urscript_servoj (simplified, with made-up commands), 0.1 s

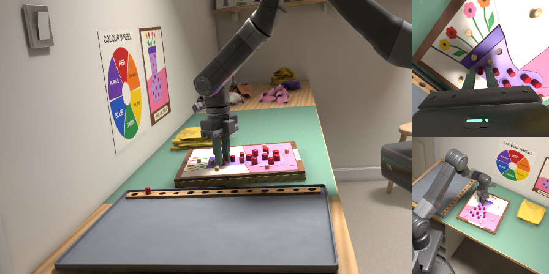R joints 28 57 74 1 49 22, 538 -328 47, 0 1 -100, -77 -64 -1, 23. Torso joints 430. Base. Camera 733 960 420, -12 -97 -23, -98 14 -10
servoj([0.4909, 0.9980, 1.2829, 0.0089, 0.8596, 0.3852])
rq_move(202)
set_torso([0.430])
set_base([0.000, 0.000, 0.0000])

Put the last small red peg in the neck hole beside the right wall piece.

servoj([0.4917, 0.9743, 1.2818, 0.0087, 0.8843, 0.3847])
set_base([0.000, 0.000, -0.0001])
